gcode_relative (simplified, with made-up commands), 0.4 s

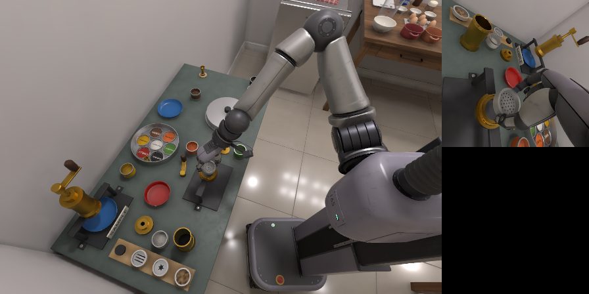R 461 -166 1011, 0 1 -100, 91 42 1, 28, tips 13 11 104, 13 65 105, 5 37 53, -9 36 47. Base. Camera 437 163 1652, -2 -54 -84, -100 0 3

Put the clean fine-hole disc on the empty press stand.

G91 G1 X0.5 Y-0.5 Z-5.1 A0.0 B0.0 C0.0 S12.6
